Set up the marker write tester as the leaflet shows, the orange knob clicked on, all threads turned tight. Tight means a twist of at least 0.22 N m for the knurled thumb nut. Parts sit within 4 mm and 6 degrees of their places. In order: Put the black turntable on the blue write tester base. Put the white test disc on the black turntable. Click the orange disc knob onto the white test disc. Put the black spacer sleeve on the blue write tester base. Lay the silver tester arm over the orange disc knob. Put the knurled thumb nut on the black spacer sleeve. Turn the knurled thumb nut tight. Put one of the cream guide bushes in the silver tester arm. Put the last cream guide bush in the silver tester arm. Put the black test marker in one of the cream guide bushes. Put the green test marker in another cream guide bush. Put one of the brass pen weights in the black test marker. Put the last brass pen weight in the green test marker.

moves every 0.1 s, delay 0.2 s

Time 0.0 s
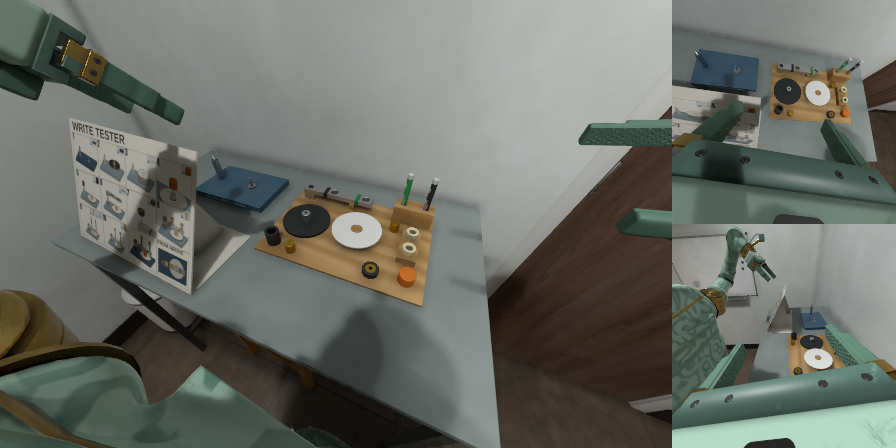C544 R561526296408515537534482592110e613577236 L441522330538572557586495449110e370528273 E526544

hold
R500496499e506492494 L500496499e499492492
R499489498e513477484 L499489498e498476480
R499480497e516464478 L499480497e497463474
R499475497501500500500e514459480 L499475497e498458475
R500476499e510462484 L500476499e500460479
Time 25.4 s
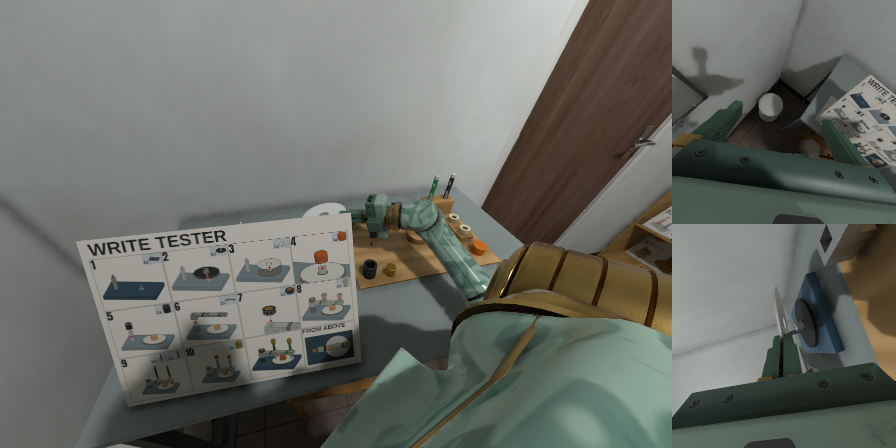C541 R503597374408523532521597492002e583604296 L383523213460572556578495562110e425516121 E457541

R467513501500484501500
R482519500500488501500e480498515
R493517499500493500500
R498508499
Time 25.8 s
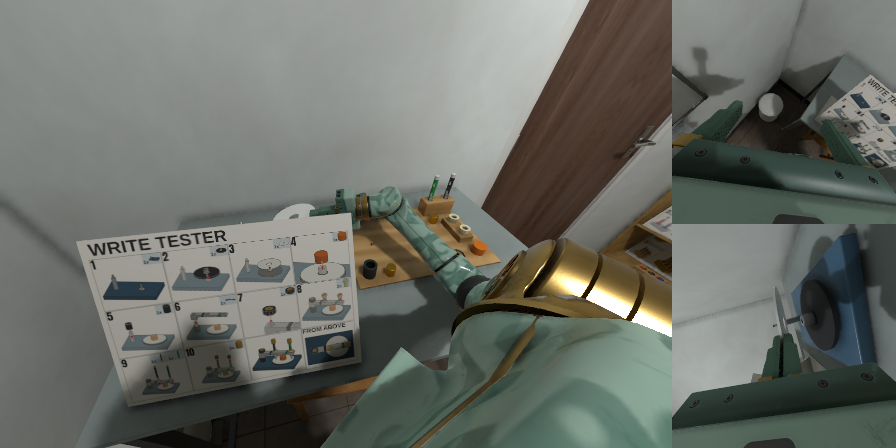C541 R482598375403523504523597499002e573600312 L383523213460573556578495562110e425516121 E457541

hold
hold
R500500500
R499502499
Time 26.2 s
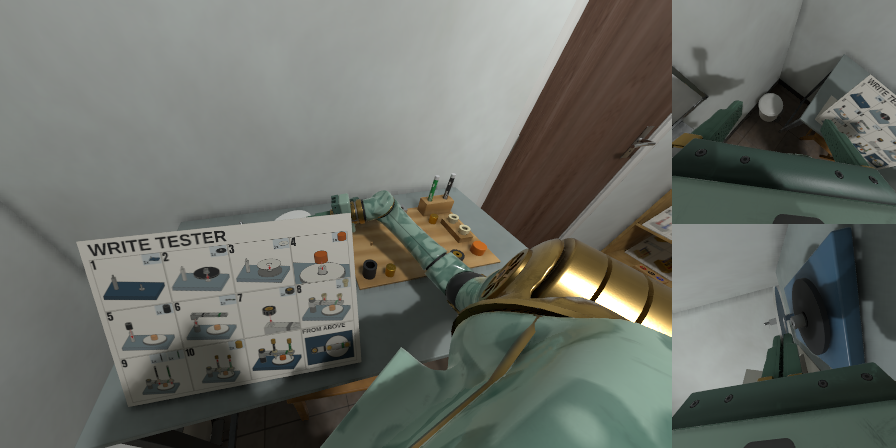C541 R480603375403523498523597500002e570600314 L383523214460572556578495562110e425516121 E457541

R498504499
R498505499
R498505500
R499505500
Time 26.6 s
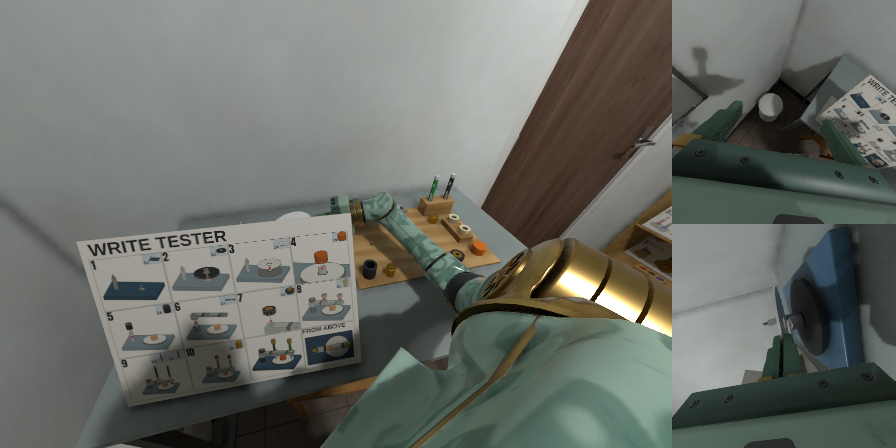C541 R480605374403523498523597500002e569601314 L383523214460572556578495562110e425516121 E457541

R499505500
R500506499
R500506499
R500505500
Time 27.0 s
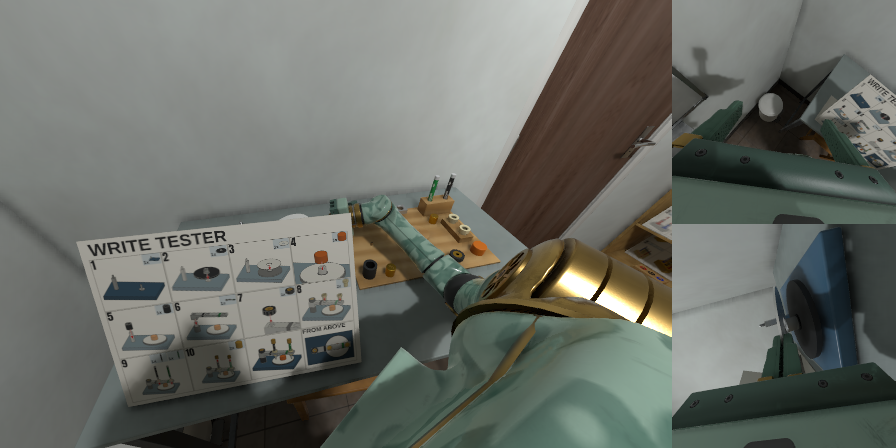C541 R479607374403523498523597500002e569601313 L383523214460573556578495562110e425516121 E457541

R500504500
hold
hold
hold
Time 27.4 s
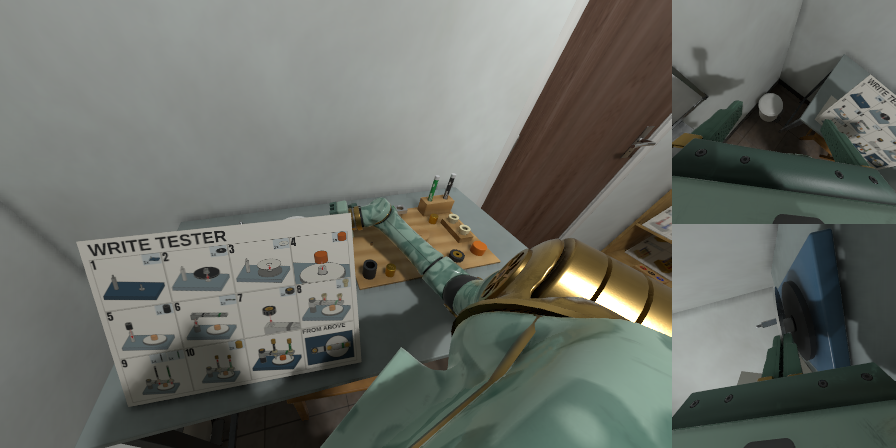C541 R479609374403523498523597500002e568602313 L383523214460573556578495562110e425516121 E457541

R500500500500500500533
hold
hold
hold
R502499500
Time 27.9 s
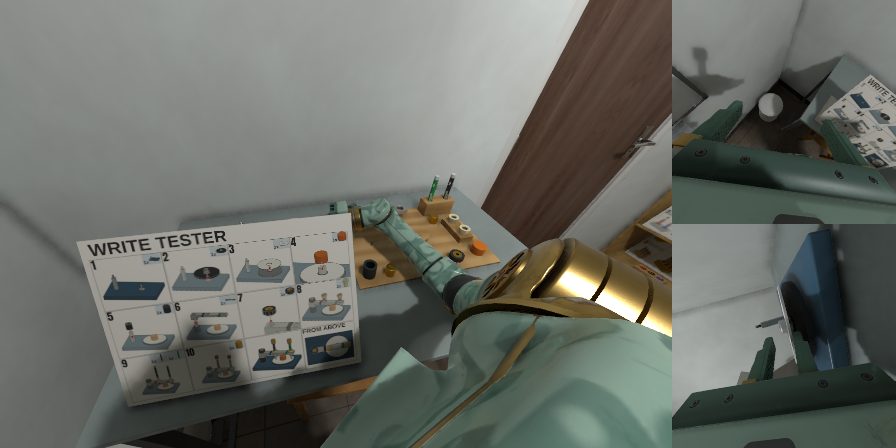C541 R479609374403523498523597500035e568602313 L383523214460573556578495562110e425516121 E457541

R507499500
R511500500
R513500500
R511500500
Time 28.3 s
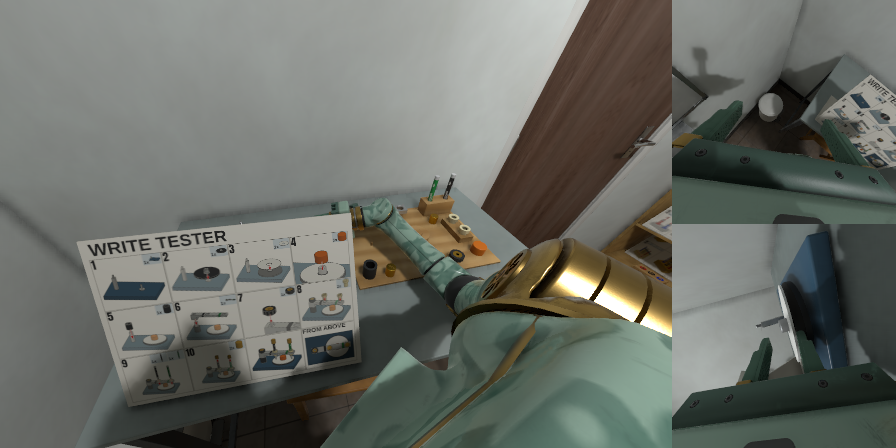C541 R480609374403523498523597500035e569601313 L383523214460573556578495562110e425516121 E457541

hold
hold
hold
R499497504
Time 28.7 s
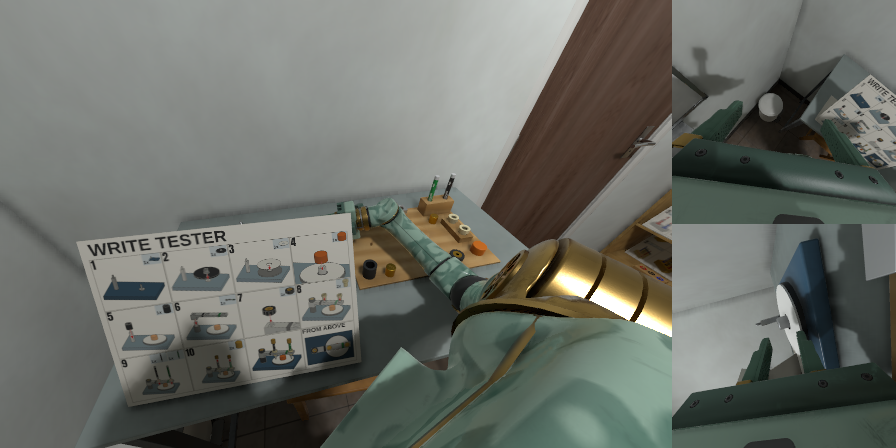C541 R484609375403523498523597500035e571601312 L383523214460572556578495562110e425516121 E457541

R497495507
R495498505
R493503501
R494503499
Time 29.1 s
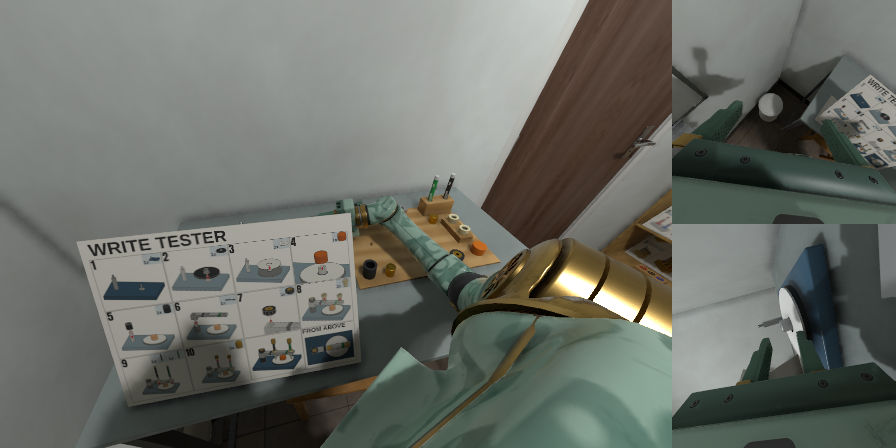C541 R483608376403523498523597500035e571600313 L383523214460572556578495562110e425516121 E457541

R495501499
R496499499
R496499499
R498496499
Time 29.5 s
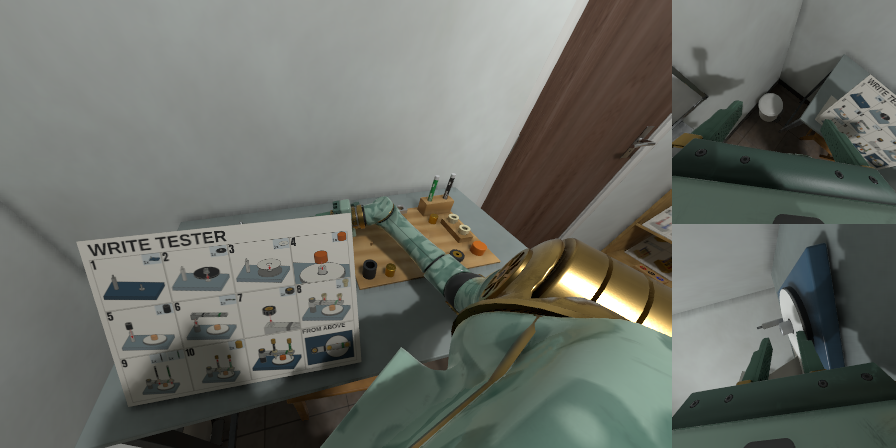C541 R481609376403523498523597500035e569601314 L383523214460572556578495562110e425516121 E457541

R500493499
R501494500
hold
hold
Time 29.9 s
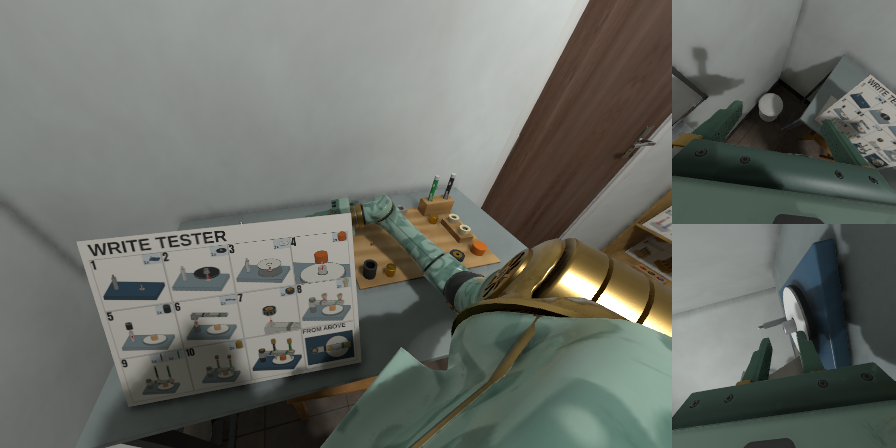C541 R480607376403523498523597500035e569600314 L383523214460573556578495562110e425516121 E457541

hold
R500499500
R499497500502499499500
R497494500504498497500
R495491501506496494500
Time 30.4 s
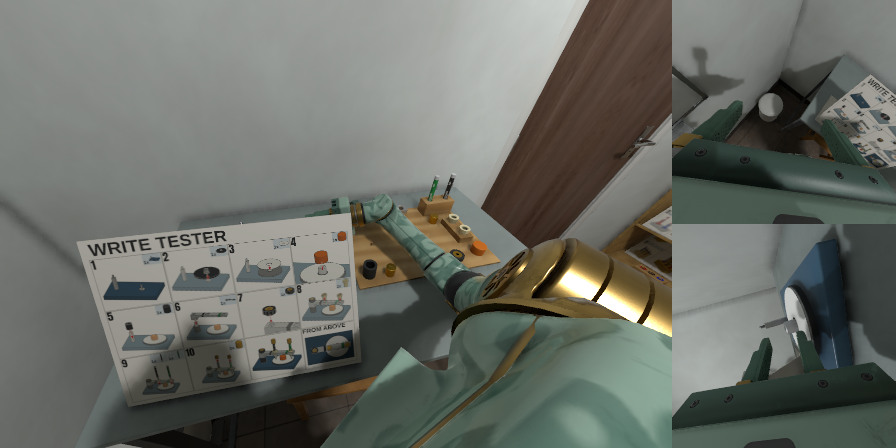C541 R480607376403523498523597500035e569600314 L383523214460573556578495562110e425516121 E457541

R493488502509495491500e505483519
R493485503511495489500e508476523
R496485504513495486500e511470525
R501485506516495484500e513463526
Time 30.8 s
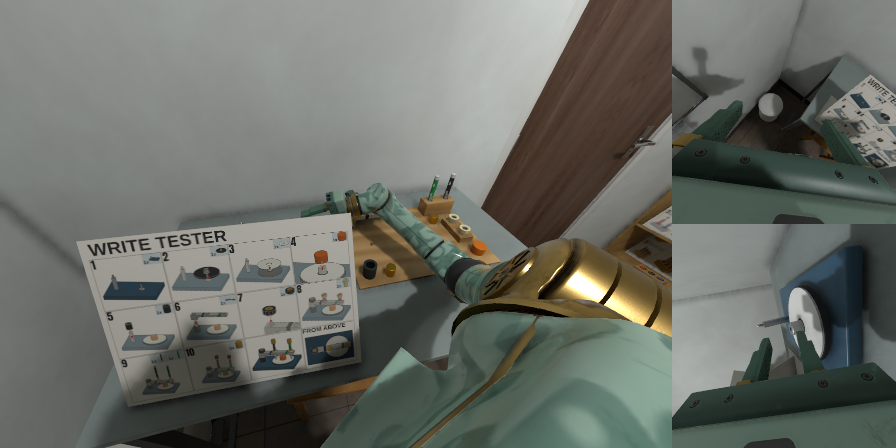C541 R478604377405531495530595510035e570596319 L383523213460572556578495562110e425516121 E457541

R507487508518495482500e516458525
R515487512519497480500e519451523
R526490516519499478500e523447519
R538490520519502477500e526444512
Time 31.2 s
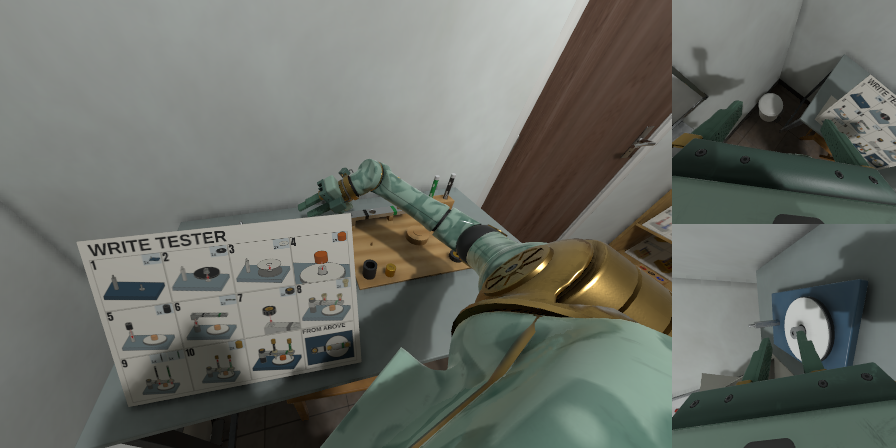C541 R479598380417555499551578535035e575582330 L383523214460573556578495562110e425516121 E457541

R551491523518504476500e529442504
R564490526518507477500e533440495
R577491525516510478500e535443486
R587490522514512479500e537447476
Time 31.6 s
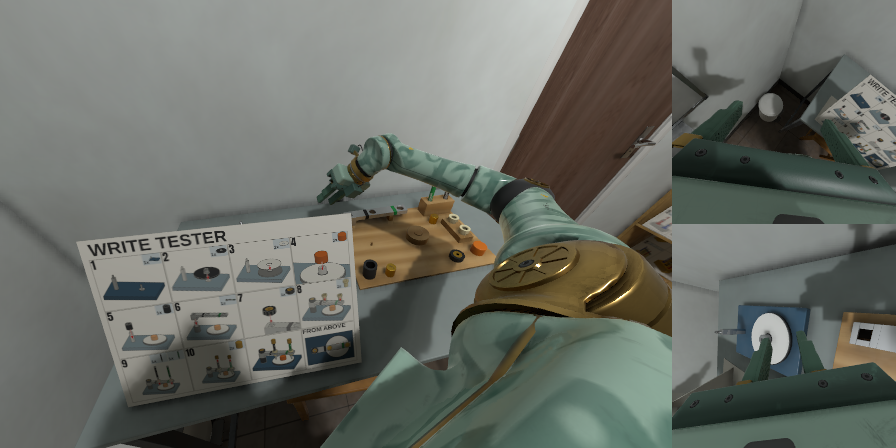C541 R497594389440577520574545550035e586559335 L383523213460573556578495562110e425516121 E457541

R596490516512515481500e537454468
R602491508510517483500e536460459
R604493498507518486500e535468452
R601498487505519488500e531478450
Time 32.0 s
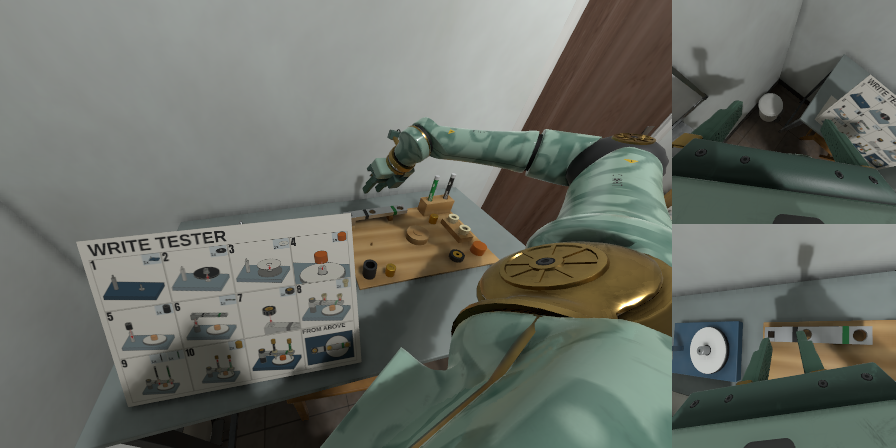C541 R534589397469584545591512539035e601536325 L383523214460572556578495562110e425516121 E457541

R595502478503519492500e528486447
R586508470501518495500e524492446
R574512465500517498500e519498448
R561515463499516500500e515503452
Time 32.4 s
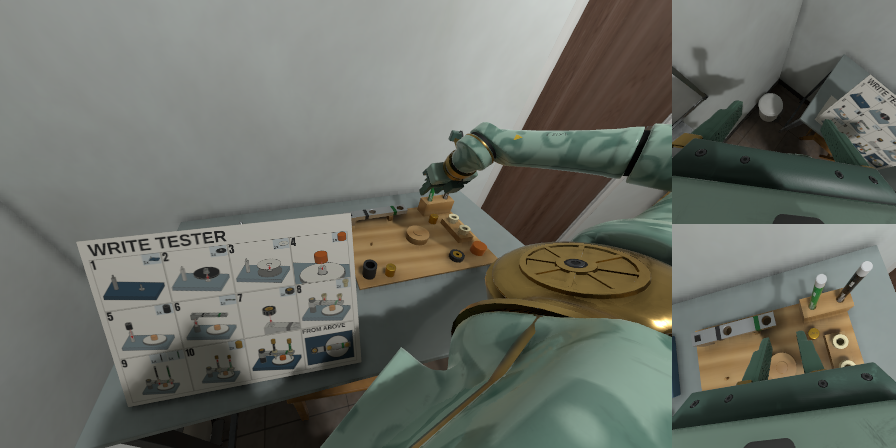C541 R575589390495583555599497514035e615526304 L383523214460572556578495562110e424516121 E457541

R549517463498514501500e510505459
R538517467498512501500e507506465
R528516471498510502500e505507471
R518513477499507502500e503506478
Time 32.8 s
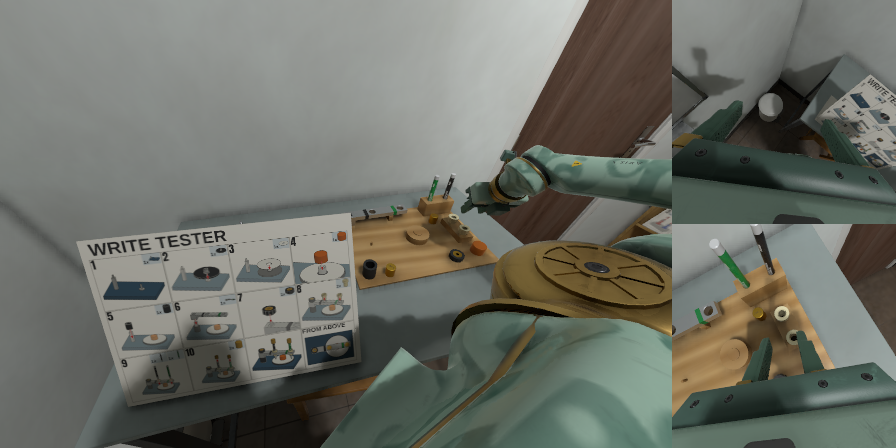C541 R599595375506584554600497492035e621526283 L383523213460572556578495562110e424516121 E457541

R511509484499505502500e501504486
R505504492
hold
hold
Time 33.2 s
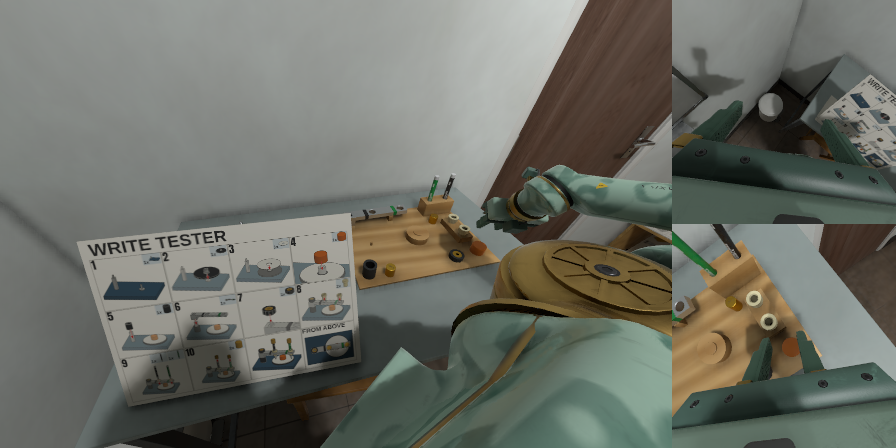C541 R606600366509585552598500483035e623529273 L383523214460572556578495562110e424516121 E457541

hold
hold
R500510500500500500527
R500521501
R500525501
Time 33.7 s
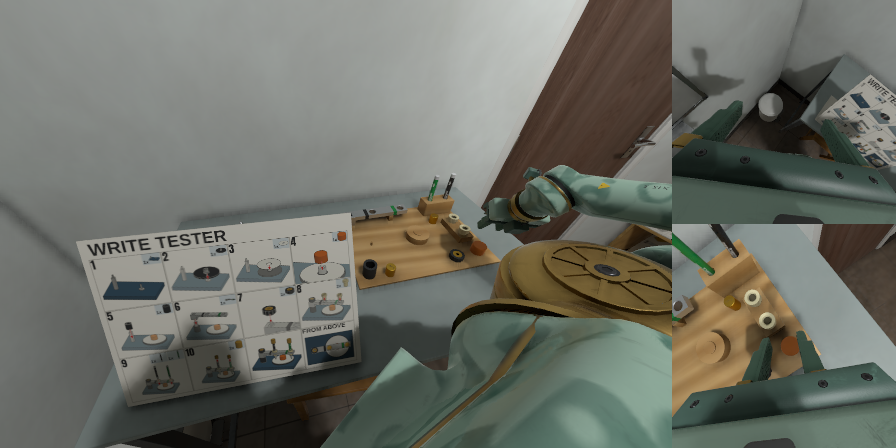C541 R606600366509585552599500483038e623529273 L383523213460572556578495562110e424516121 E457541

R500521500
R500512499500500499500
R500504500
hold
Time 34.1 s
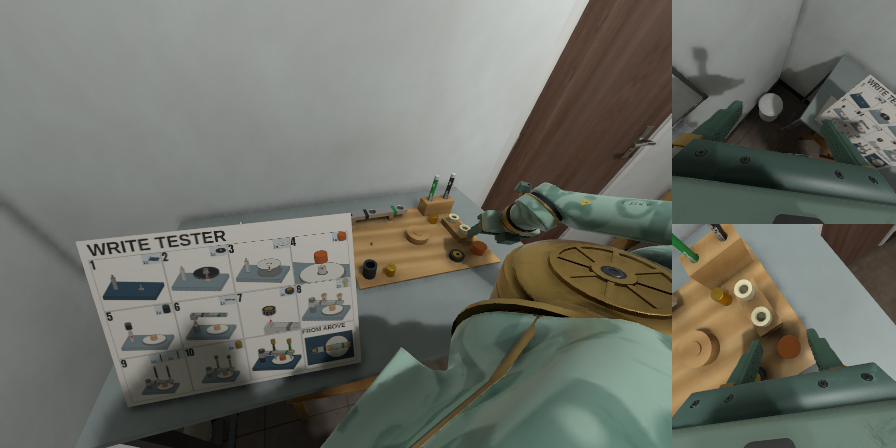C541 R606610366509585552599500483062e623533275 L383523213460573556578495562110e424516121 E457541

hold
R501510498
R502519497
R502523498500500501500
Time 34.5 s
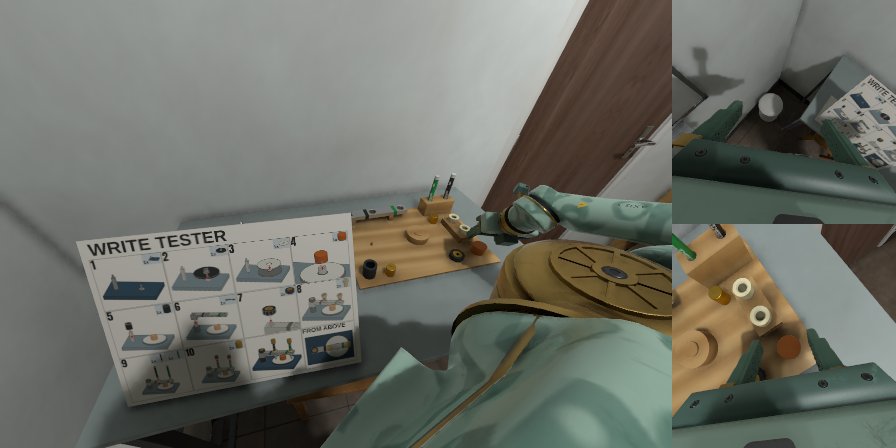C541 R606611366510585552599499483062e623533276 L383523213460572556578495562110e424516121 E457541

R501521499
R500513499
hold
hold
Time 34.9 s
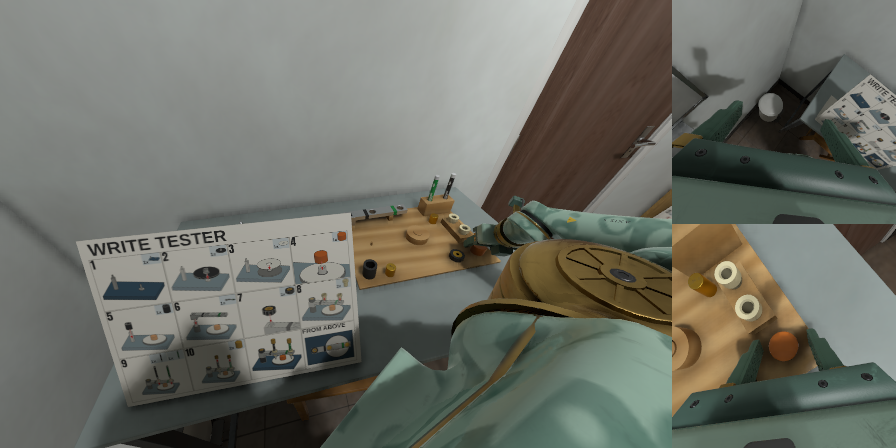C541 R607620365509585552599500483062e623538277 L383523213460573556578495562110e424516121 E457541

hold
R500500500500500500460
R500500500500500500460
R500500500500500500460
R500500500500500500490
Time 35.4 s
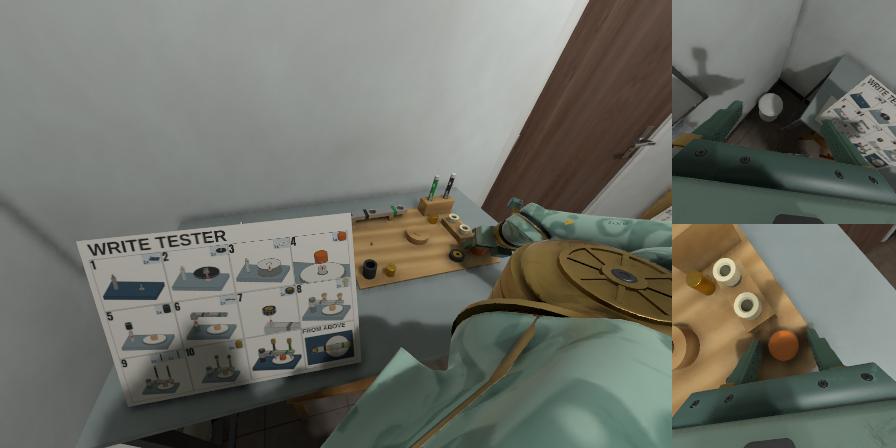C541 R607620365509585552599500483062e623538277 L383523213460572556578495562110e424516121 E457541

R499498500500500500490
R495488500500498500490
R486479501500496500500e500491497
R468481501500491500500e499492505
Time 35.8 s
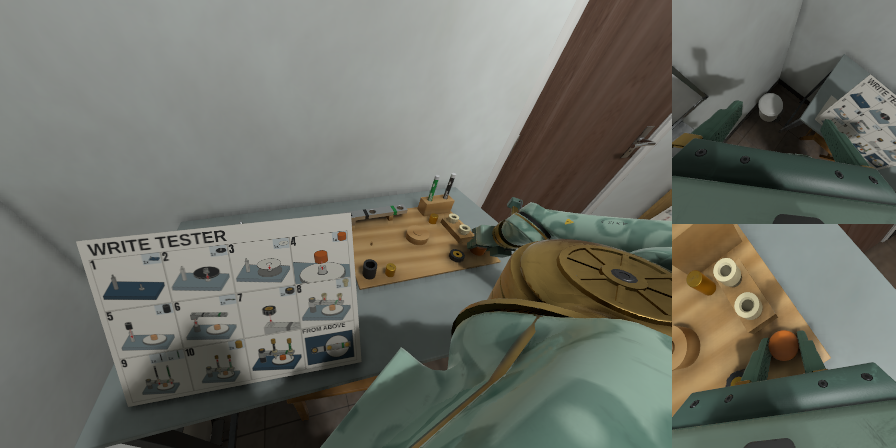C541 R607620365509585552599500483037e623538277 L383523213460572556578495562110e424516121 E457541

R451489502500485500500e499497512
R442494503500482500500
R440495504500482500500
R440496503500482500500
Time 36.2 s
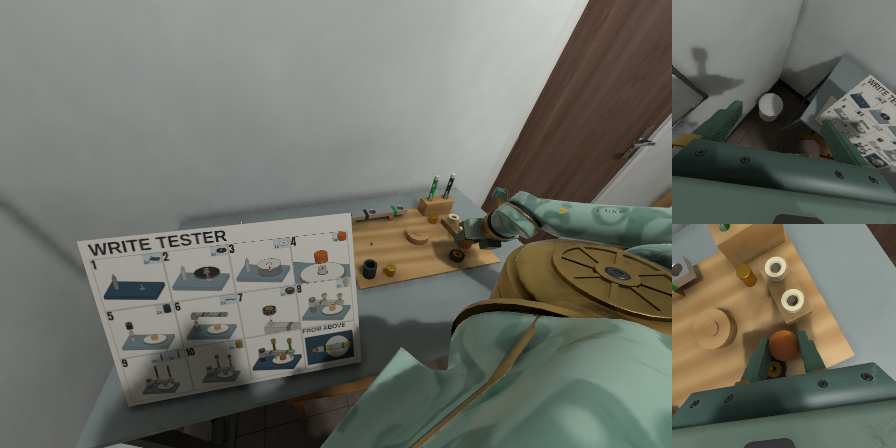C541 R595613366503585553600500495038e623535279 L383523213460572556578495562110e424516121 E457541

R441496502500482500500
R441495502500482500500
R440495502500482500500
R441495502500483501500
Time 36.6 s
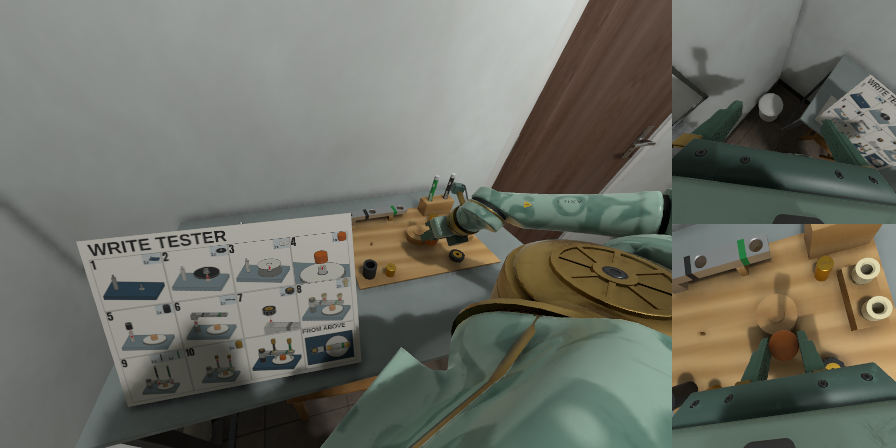C541 R567611367488585551597499525037e621536291 L383523213460572556578495562110e424516121 E457541

R441495502500482501500
R441494501500482500500
R441495501500482500500
R441495501500482501500
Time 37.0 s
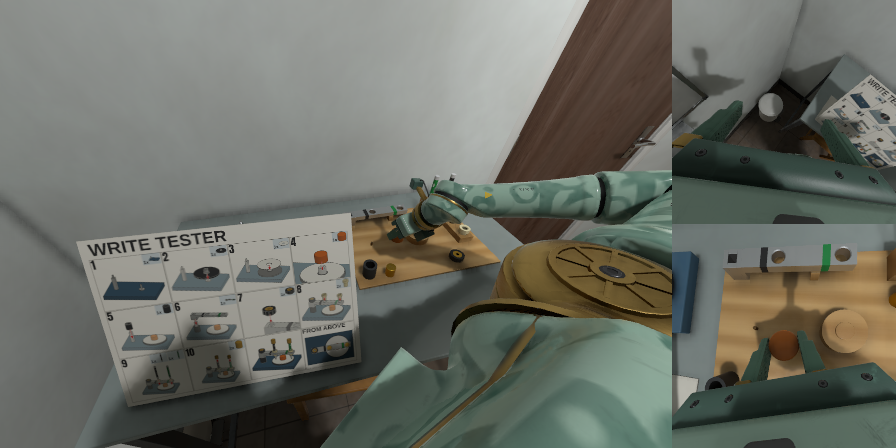C541 R545610368476585547589500545037e615537306 L383523213460572556578495562110e424516121 E457541

R441495501500482501500
R442494502500483500500
R442494501500483500500
R442495501500482501500
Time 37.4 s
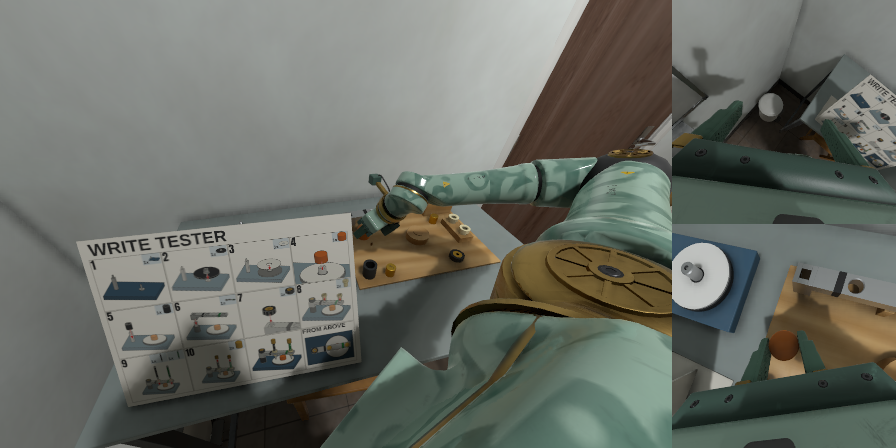C541 R517608369464585538572500569037e604540322 L383523213460572556578495562110e424516121 E457541

R442495500501482501500e460505529
R444495500501483500500e457501527
R446494501501484500500
R455495501500486500500
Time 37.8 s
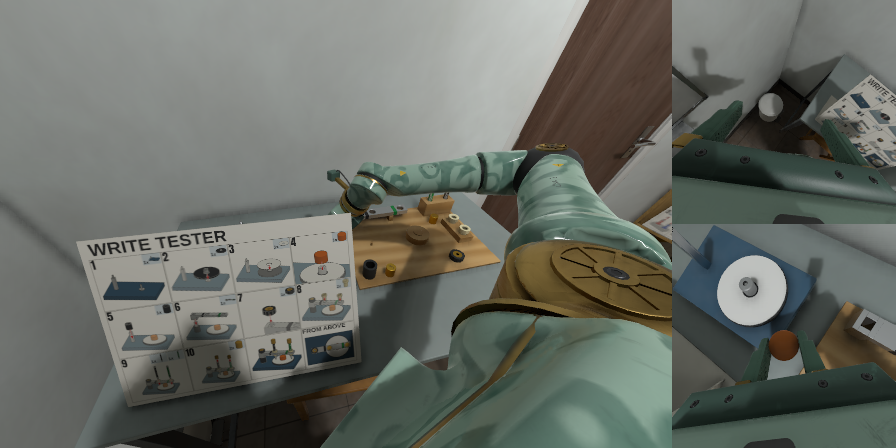C541 R496606370456585529555500583037e588544336 L383523213460573556578495562110e424516121 E457541

R467496500500490501500
R483497500500495501500
hold
hold
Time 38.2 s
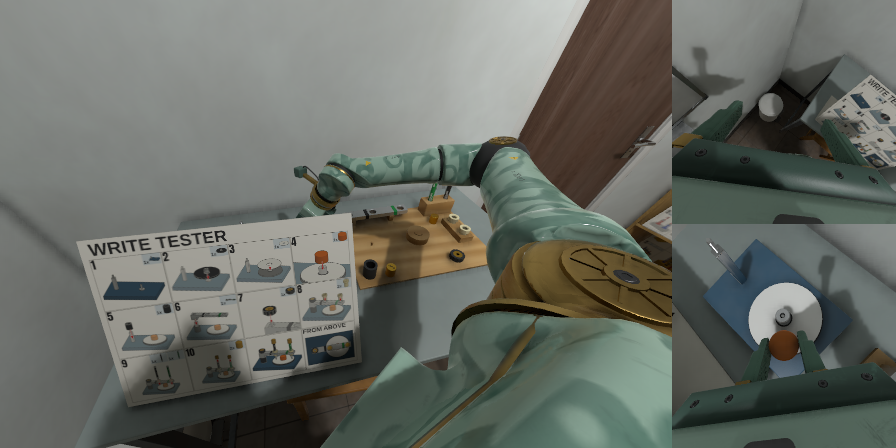C541 R476604370451585519537500593037e573544344 L383523213460573556578495562110e425516121 E457541

hold
R490501505
R480502510
R476504512500500499500
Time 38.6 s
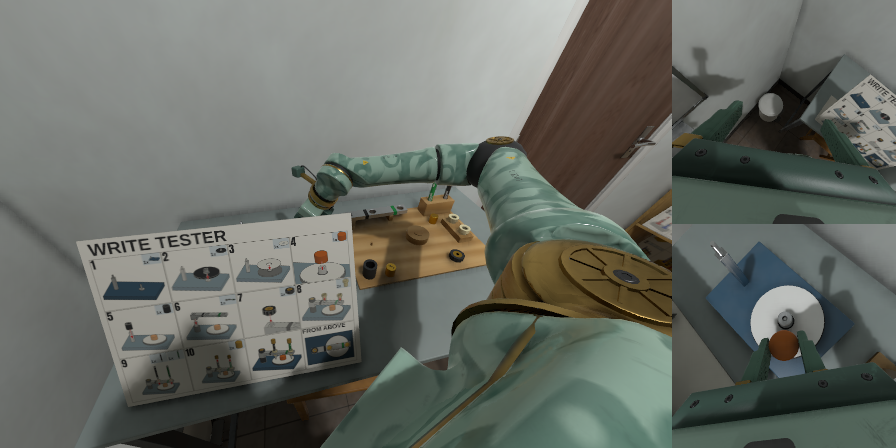C541 R475604370451585519536500593037e572544344 L383523213460572556578495562110e424516121 E457541

R480504510501500499500
R489502506
hold
R500500500
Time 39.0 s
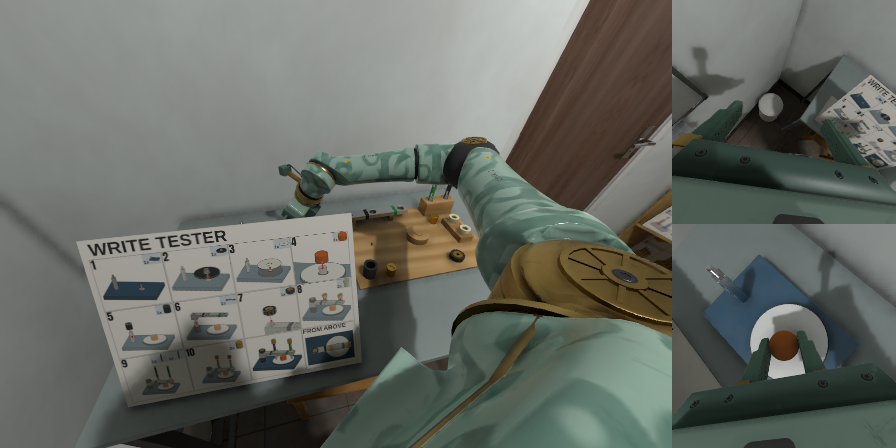C541 R466606375452585519536499593037e562545347 L383523213460573556578495562110e425516121 E457541

hold
hold
R500502500
R501504500
